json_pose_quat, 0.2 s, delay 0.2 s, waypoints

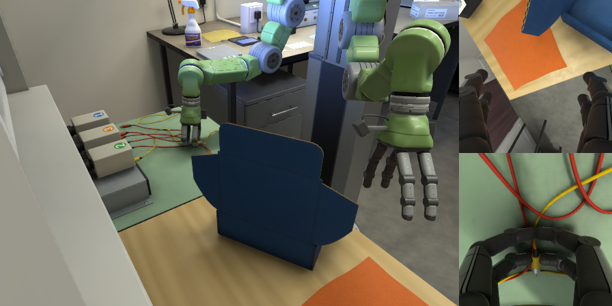R 437 -164 0, 14 9 -99, -56 -81 -16, 0, tips 18 -6 132, 18 6 132, -18 11 128, -18 -11 129. L 350 519 220, 22 26 -94, -48 -81 -34, 126, tips 18 74 147, 18 -74 147, -18 -74 147, -18 74 147. Base. Camera 838 743 619, -44 -71 -55, -84 54 -2
{"right": {"position": [0.437, -0.164, 0.000], "rotation": [0.065, -0.950, 0.301, -0.053], "gripper": 0.000, "thumb": [0.018, -0.006, 0.132], "index": [0.018, 0.006, 0.132], "middle": [-0.018, 0.011, 0.128], "ring": [-0.018, -0.011, 0.129]}, "left": {"position": [0.350, 0.519, 0.220], "rotation": [0.158, -0.948, 0.265, -0.071], "gripper": 0.126, "thumb": [0.018, 0.074, 0.147], "index": [0.018, -0.074, 0.147], "middle": [-0.018, -0.074, 0.147], "ring": [-0.018, 0.074, 0.147]}, "base": [0.000, 0.000, 0.000]}

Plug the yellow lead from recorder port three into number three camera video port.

{"right": {"position": [0.437, -0.164, 0.029], "rotation": [0.067, -0.951, 0.297, -0.051], "thumb": [0.019, 0.014, 0.114], "index": [0.018, -0.025, 0.104], "middle": [-0.018, -0.015, 0.109], "ring": [-0.018, 0.017, 0.108]}}
